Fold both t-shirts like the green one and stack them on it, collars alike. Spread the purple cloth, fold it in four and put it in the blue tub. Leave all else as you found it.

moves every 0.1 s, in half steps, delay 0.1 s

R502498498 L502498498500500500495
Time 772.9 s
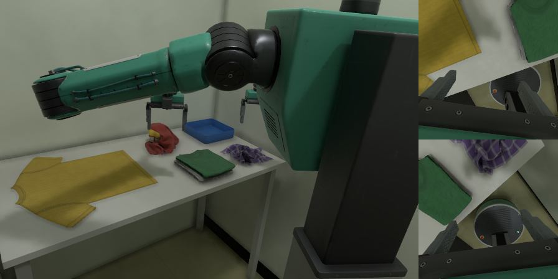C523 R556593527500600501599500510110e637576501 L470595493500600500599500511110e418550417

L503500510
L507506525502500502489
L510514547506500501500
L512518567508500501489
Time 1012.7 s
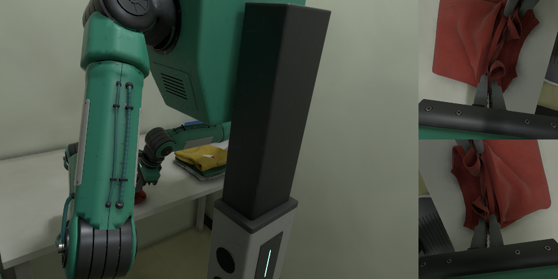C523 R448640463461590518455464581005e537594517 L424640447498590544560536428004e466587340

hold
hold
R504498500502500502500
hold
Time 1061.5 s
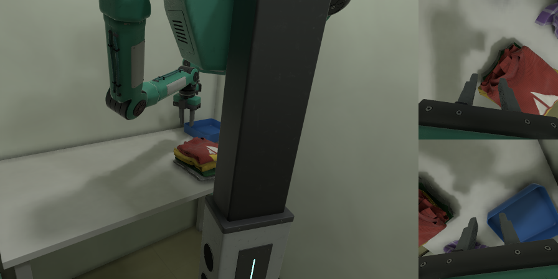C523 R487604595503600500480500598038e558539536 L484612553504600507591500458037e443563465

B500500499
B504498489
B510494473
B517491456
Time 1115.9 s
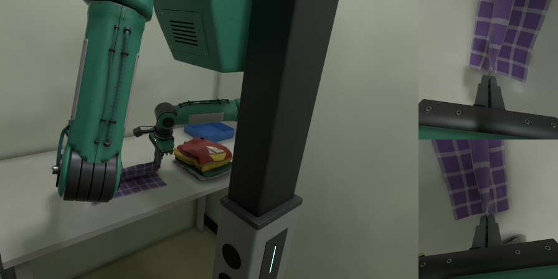C523 R461633500483595525445470578002e559570513 L409635464487595527556530423002e453569365

R512520482504500503500 L513518478504498503500e522496483
R514524482504500503500 L513524478504500503500e522494481
R512526482504500503500 L513526478504500503500e518494482
R512528482504500503500 L514526482504500503500
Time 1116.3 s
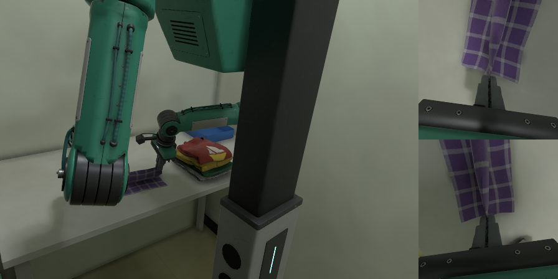C523 R463638497481594527446467577002e561571511 L411639460485594530556533424002e457569362

R512528482504500503500 L514528482504500503500
R512528484502500504500 L512528484504500503500
R512526486502500504500 L510526487504500503500
R509522489 L509522491
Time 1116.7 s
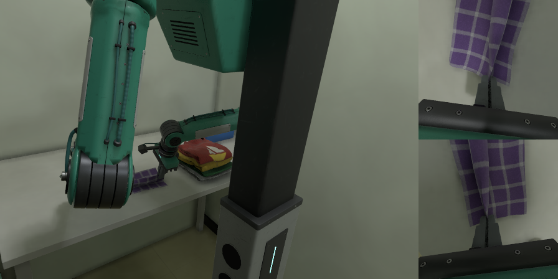C523 R465645493479593530447464576002e563572507 L414646456483593533555537425002e460567358

R507516491502500502500 L505516493502498502500
R503508496 L502508498
hold
hold
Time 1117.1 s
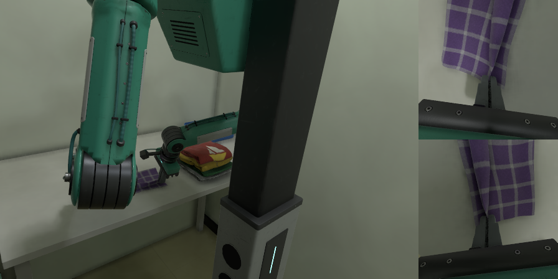C523 R466647492478593530447462576002e563572506 L414648456482592534556538426002e461567358

L502498498
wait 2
L502498500
R504500498502500500510 L504498498500502500510
R507500495 L507498493
R511500489500500498511 L510498487498500498518
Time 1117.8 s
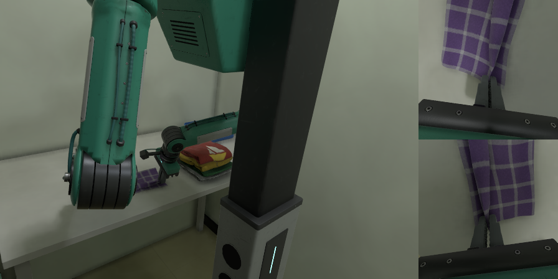C523 R466647492478593531447462576012e563572506 L415648455482592534555538425012e461567357

R516498482496500497500 L516500482496500497500
R517498478491500495503 L517500476491502495503
R519500475487500492500 L521498473487502492500e501498494
R521498473485500490500 L521496473485500490500
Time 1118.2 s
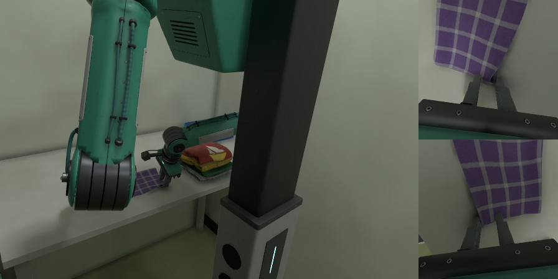C523 R469647488481594527446467577026e564573505 L418649451485595529555532423026e461566355

R521496475484500488500 L519498473484500488500
R518492480484500488500 L517492476484500488500
R512482484485502490500 L512482480485498490500
R509474489485506492503e497498508 L506476485487496492503
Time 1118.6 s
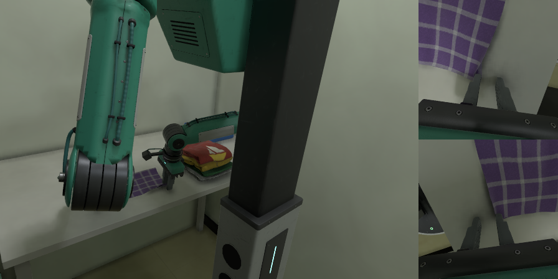C523 R473646483490598515443481580026e565573505 L421647446494598518558518421026e460566354

R505474495489508493500 L501474492489492491500
R502474500491510493500 L498474498491488493500
R500476502491512495500 L496476500493484495500
R499476504494514497503 L496476502494482497503
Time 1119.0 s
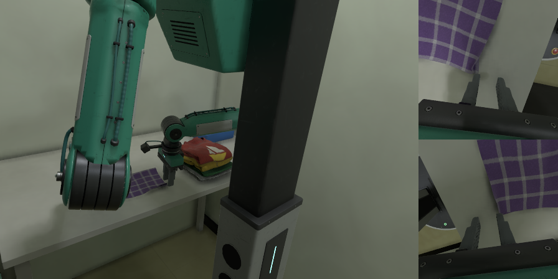C523 R474641482495600508447490584029e564572506 L421643444498599511563510423029e459566356

R499478504496514499500 L495476505496480497500
R499482504498512498500 L493480507498482498500
R499486506500510498500 L495486507498484498500
R499490504500508500500 L497490504500488500500
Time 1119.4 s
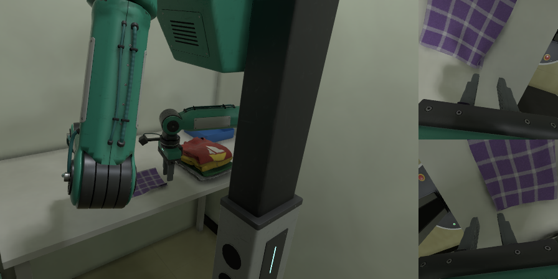C523 R473637483498600505456494589032e564573505 L420638445500600508573506432032e461568359

R500494500
L502498500500500500500
hold
hold
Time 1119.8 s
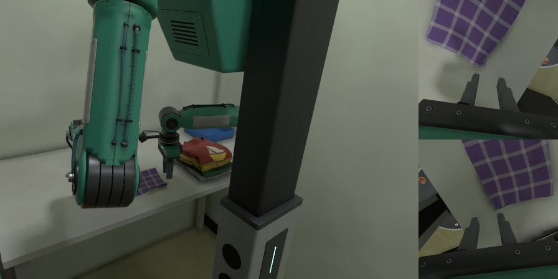C523 R473636484498600505459495591032e564573504 L419637446500600507577505436032e461568360

hold
B500500501
B500498509
B501496524
B502493540
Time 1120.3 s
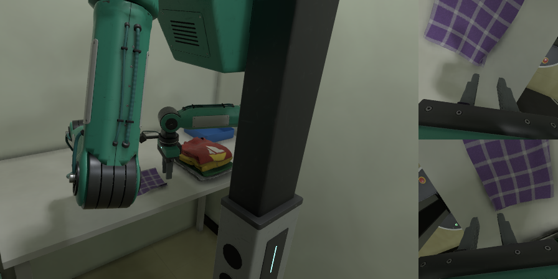C523 R472636483498600505457495590032e563573505 L419637444499600507578505437032e462568360

B503491553
B503489563
B503489568
B503489568
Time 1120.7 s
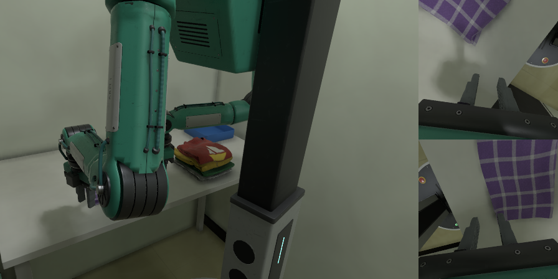C523 R464636477497600504440495580032e549573516 L420637428498600507588505454032e479568354

B503490562
B503491553
B502493540
B501496524
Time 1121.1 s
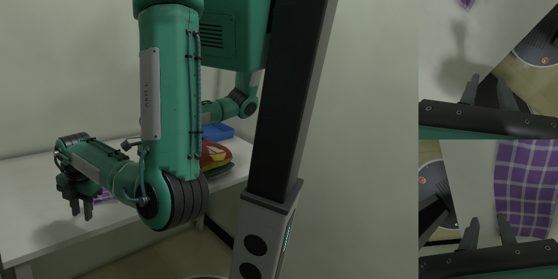C523 R459636471496600504429495570032e539573522 L423637416497600507594505467032e491568351

hold
hold
hold
hold
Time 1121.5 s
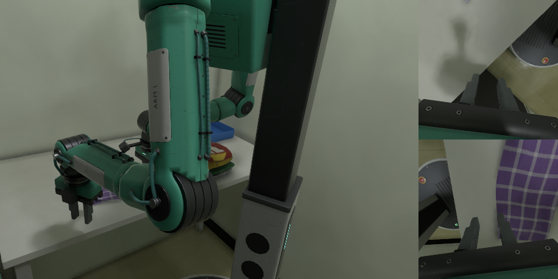C523 R459636469496600504427495568032e535573523 L423637414497600507595505470032e495568351

hold
R495496507500506500500 L500496502502498500500
R486492514500514498500 L500494504502494498500
R476488521498522498500 L499492506503490496500
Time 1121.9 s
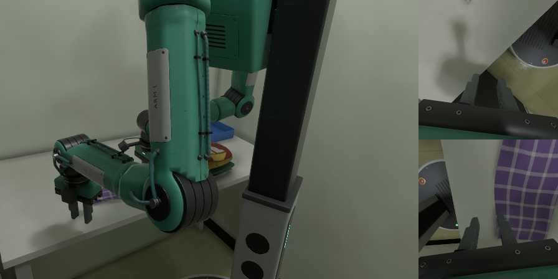C523 R457635471497600504431495572032e534573523 L423637415497600507596505472032e495569351

R471484524498528498503 L497490508505488495503
R465484526498532498500 L497490510507486495500
R463484527498534496500 L498490514507484495500
R461486527498534496500 L498490514507484495500
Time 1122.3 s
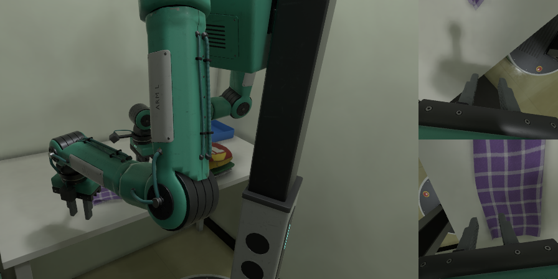C523 R450632476499600502446498584035e532573521 L422635416500599512598502480035e495569353

R463488525500534498500 L498490514508484497500
R462490521500536498500 L498492516508484497500
R462492519500536498500 L498494516508484497500
R464494517500534498500 L496496517508484499500
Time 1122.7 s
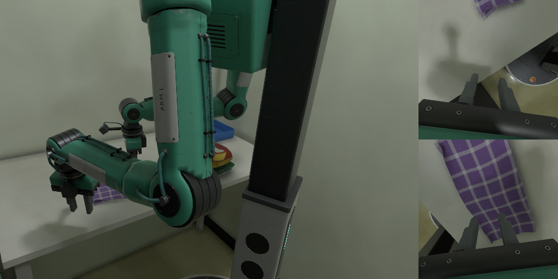C523 R442630481502600501470500595035e528574517 L421633420501598517600500493035e497570357

R464496515500534498500 L498498518508482501500
R463498513500534496500 L500498520508482501500
R463500513501534496503 L498498520506482501503
R461500509501534496500 L497498523506482501500
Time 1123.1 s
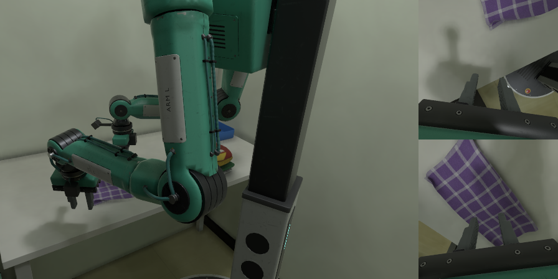C523 R432630484505600500499500600039e519573511 L420633424498597524600500508038e500571363

R459502507500536496500 L497500523508482501500e518504534
R457504507499536494500 L499500524508480501500e521504536
R456504505499534494500 L499500526508480501500
R458504501499534494500 L497500529508482503500
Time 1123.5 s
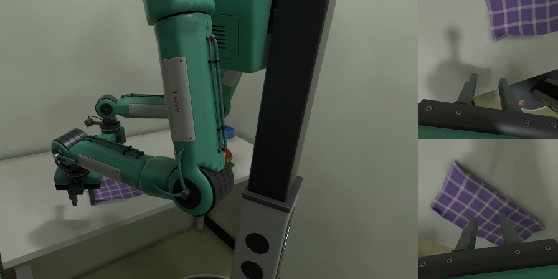C523 R424631485509600498522500597038e512572506 L420634429494596528598500520038e503572368

R462504499499532494500 L499500526506482503500
R478502499500520496500e466488504 L500500516504488501500
Re483492528 L503498506
R502498502e490494535 L502498502
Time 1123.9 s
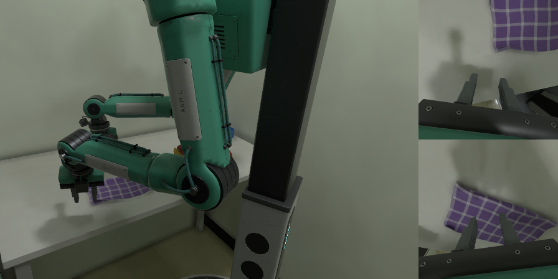C523 R417632485512599495540500592038e503569503 L419634433490594531595500530038e507572373

R492502497498510498500e480490517 L501498512502494502500
R475506493498526496500 L499500524504486501500
R468508488495534495500 L498504531506482503500
R470510484495534495500 L496504535508482503500
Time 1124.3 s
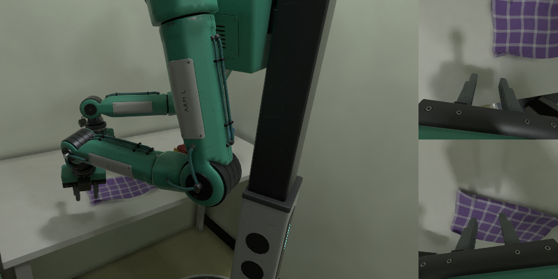C523 R413633484514599492551500586038e498567506 L419634437487594533593500537038e508572376

R471514481498534496500e464484482 L499508540508482503500
R475520479498534496500e465482494 L499516544507482505500
R475524481498532498500e464480500 L500522546507484505500
R478528483498530498500e464478500 L500524546507484505500
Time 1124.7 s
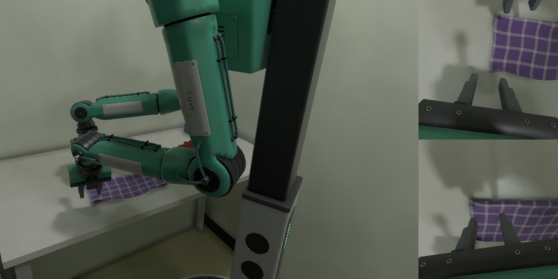C523 R407637480514598486571500570038e491564502 L418637446480591536587500549038e511572385

R480524484496526499500e469482498 L499520540506488503500e499500526
R486518488496520499500e475486497 L500516530504492501500e488504501
R493508493e486492500 L500508516502494502500e487504492
Re494496501 Le493502495
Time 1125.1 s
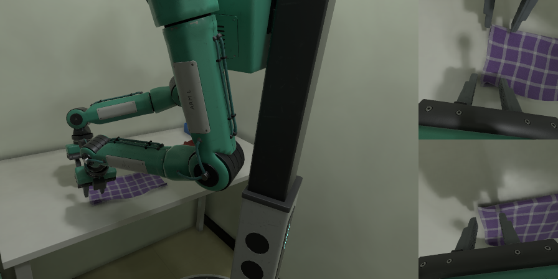C523 R403642477513597481582500557038e484560502 L417642454475589537583500556038e511572390

R502498500500500502500 L504500500
hold
hold
hold
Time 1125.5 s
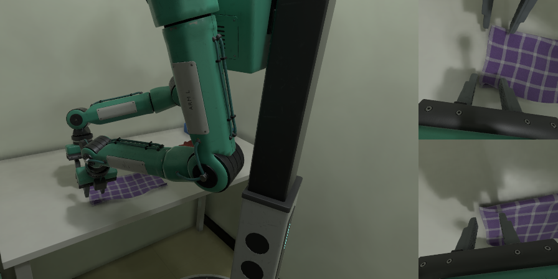C523 R403642477512597481582501557038e484560502 L417642454474589537583500556038e511572389

R502504498 L500504500
R502508498 L500508502
R502508498 L500510504
R502508498e486490504 L500510504
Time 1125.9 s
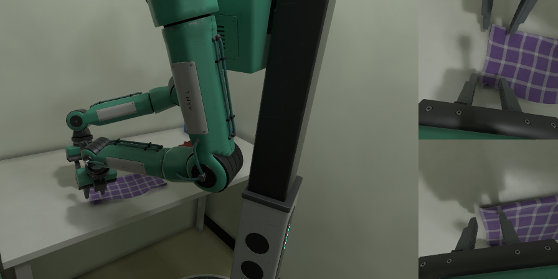C523 R403643477512597481582500557038e484560501 L417644454474589537583500556038e510572389

R504510498502502500500e485490506 L502512504
R504510500e487492506 L502512502
R502506498500500500500e490496503
L502500500
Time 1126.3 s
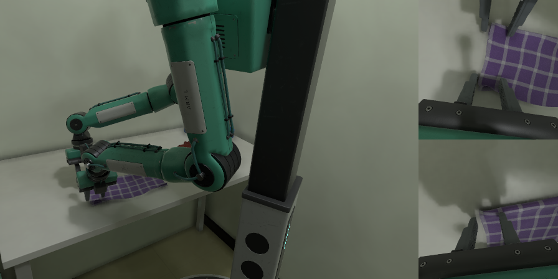C523 R403646476513598482583500556038e482558502 L417646455474589537583500556038e509572390

hold
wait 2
R504500500 L502500502
R504502500 L500502502
R502504500 L500502502
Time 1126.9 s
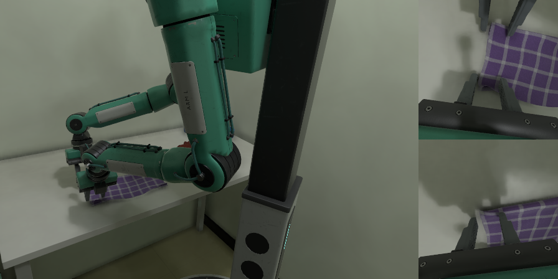C523 R403646476513598482583500556038e482558502 L417646455474589537583500556038e509572390

R502504498 L500502502
R502504498 L500504502
R504504500
R504504500 L500502502
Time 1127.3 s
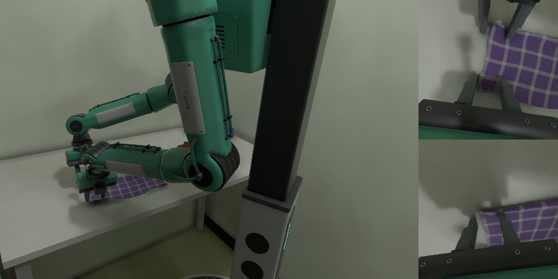C523 R403647476513597482583500556038e481558502 L417647455474589537583500556038e508572390

R504506500 L500502502
R502504498 L500502502
R502504500 L500502502
L500504502
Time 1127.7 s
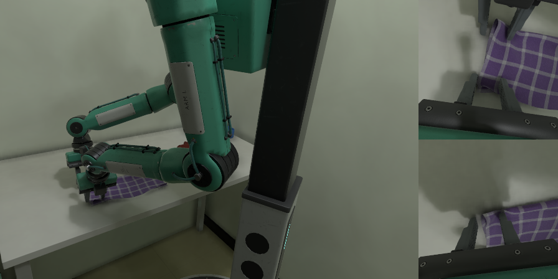C523 R403649475513597482583500556038e480557501 L416648456474589537583500556038e508573390

R504500500500500500495 L500504502500502500495
R506502499 L502502502
R506502501500500500495 L504500503500500500490
R508502503 L505502505
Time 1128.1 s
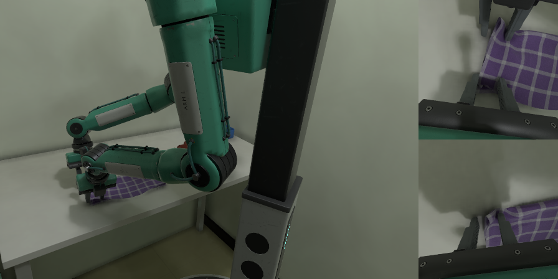C523 R403649475513597482583499556029e481558501 L416649456475589538583500556028e507573391

R508504503500500500495 L505502505500500500495
R508504503 L504502503
R506504503500500500495 L504504503500500500494
R509504505 L506504503
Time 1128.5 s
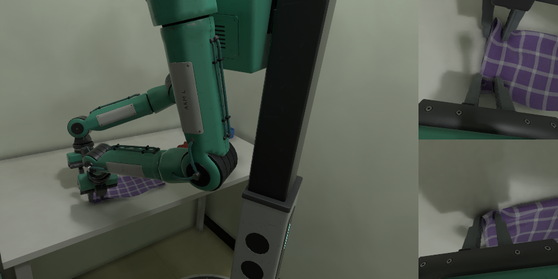C523 R404649476513598482583499556018e481558501 L417650457475589538583500556018e507573391

R508504503498500500495 L506504503500500500495
R509504505 L508504503
R509504505500500500494 L509504505500500498493
R511504507500500500494 L511504505500500498493
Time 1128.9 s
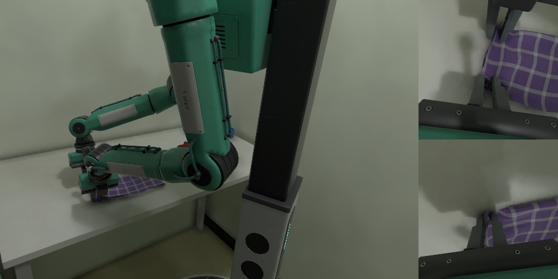C523 R405649476513597481583500556013e482559502 L417650458474589538583500556014e508573391

R511504507 L511504505500500500495
R511504505 L509504505
R508504503
hold
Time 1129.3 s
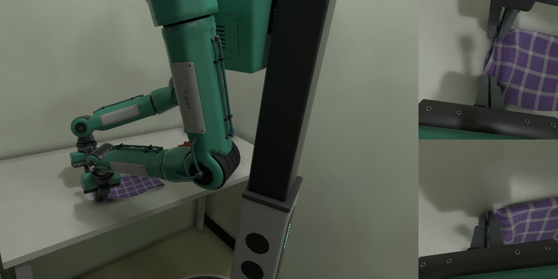C523 R406649477513597481583500556006e484560503 L419650459474589538583500556001e509572392

L504506500
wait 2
R504500503 L504500500
R506494503 L506496501498500498500
R506486503 L506488501e502500498
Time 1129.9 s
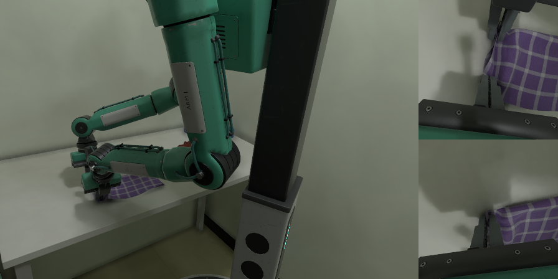C523 R406649477513597481583500556005e485560503 L419650459474589538583500556001e509572392

R506478503500500502495 L506480501498498500500e501500490
R506476503 L506476501e498500486
R506478503 L506478501e497500488
R504482501 L504482501e497500492
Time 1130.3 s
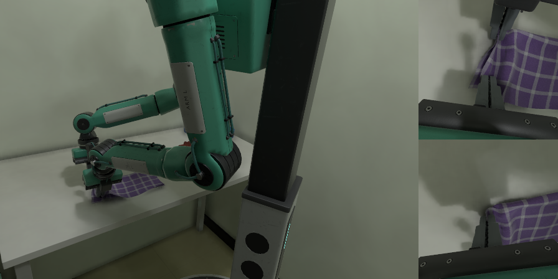C523 R407645478512597481583500556002e488562505 L420646459474589537582501557001e509572390

R502486502 L504488501
L502492502
hold
hold
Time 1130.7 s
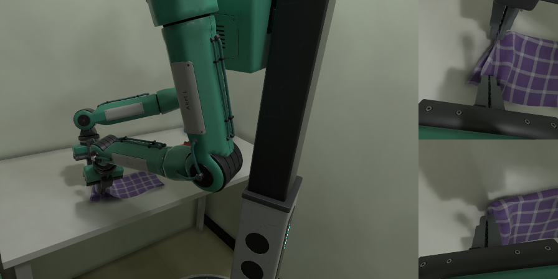C523 R408643479512597481583500556002e489563506 L420644460474589537582501557001e510572389

R502498500500500502500
hold
hold
hold
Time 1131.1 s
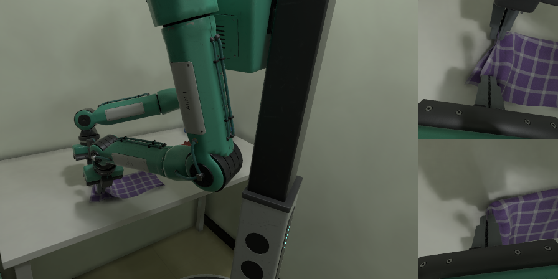C523 R408643479512598481583501556002e490563507 L420644460474589537582501557001e510572389

R500502498498500498500 L502504498498500500500
R498506496496500497500 L500508498
R496510497496500497500 L498510496496500499500
R498512496496500497500 L497512494496500497500
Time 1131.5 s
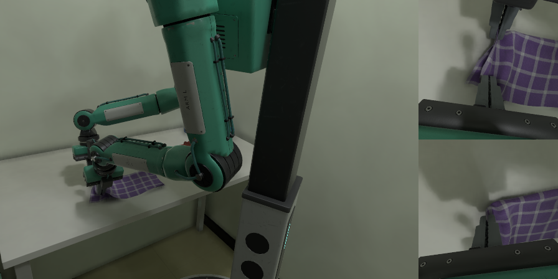C523 R407644478513597479583501556002e487562506 L420645460474590536582501557001e509572390

R498510496493500495500 L497512492493500495500
R498508496493500495500 L497508490493500495512
R500504498494500497500 L495500491493500493500
R502502498496500499500 L493498489493502491521
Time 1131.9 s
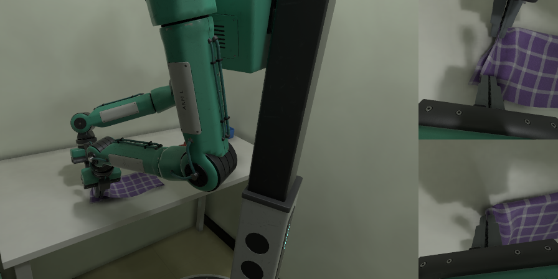C523 R406646477517595475583500556002e483559504 L419647458478592531582500557014e506573391

R502500500496500499500 L491496489493502491500
R502500500496500497500 L491496489493500493511
L491496489493500495500
R502500500 L493498491495502495507
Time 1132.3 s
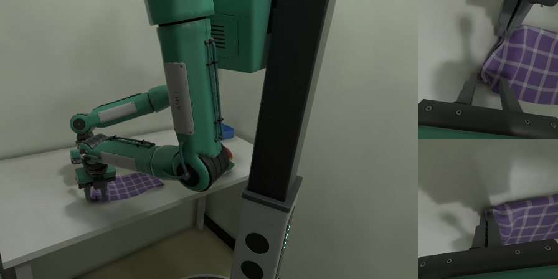C523 R406647477518594472583501556002e482558504 L417647456483595527583498556041e502574392

L495498493495502495500
R502498500498500500500 L495496495
hold
hold
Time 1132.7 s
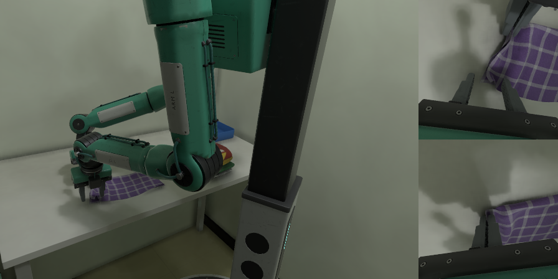C523 R406647477519594471583501556002e481558504 L415646454487596524583497555048e499574392

hold
L502500500
L502502502
L503502506
L503502508
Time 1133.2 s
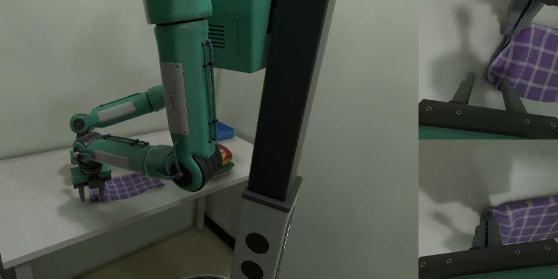C523 R406647477519594471583501556002e481558504 L415647454487596524583497555048e499574392

L501504506
L500504504
L500504502
L502504502
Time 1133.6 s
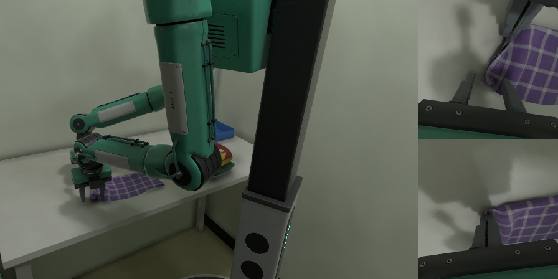C523 R406647477519594471583501556002e481558504 L415648455487596524583497555048e499574393

L502504500
L500504502
hold
L500502502
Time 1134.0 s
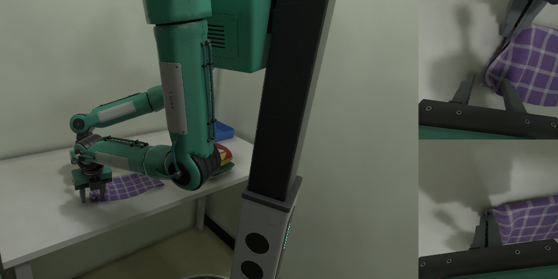C523 R406647477519594471583501556002e481558504 L415649456487596524583497555048e498574393

L502504502500500500495
L504506503
L506504503500500500490
hold
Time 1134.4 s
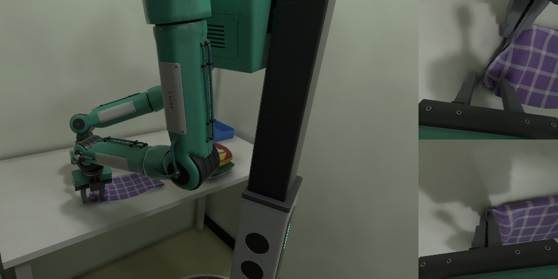C523 R406647477519594471583501556002e481558504 L415650456487596524583497555043e498574393

L504502503500500500495
L506502503
L506504503500500500496
L506504503
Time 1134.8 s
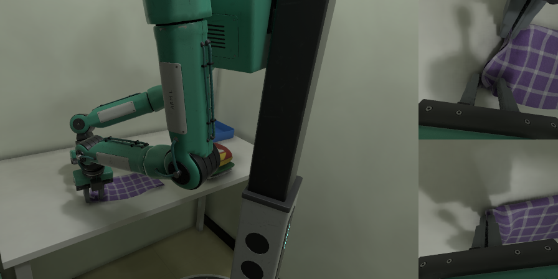C523 R406647477519594471583501556002e481558504 L416650457487596525583497555028e498574394

L506504503500500500494
L508504503
L506504501498500500496
L508504503
